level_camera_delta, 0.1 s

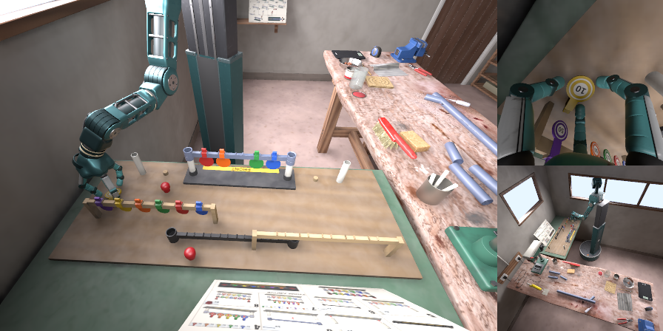R -447 577 460, 2 100 -8, 96 0 29, 57, tips 0 -37 152, 32 19 152, -32 19 153. Base. Camera 612, 0 71 71, 100 -1 0

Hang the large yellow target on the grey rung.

R500505500500500500501t500501500i500500500m500500500
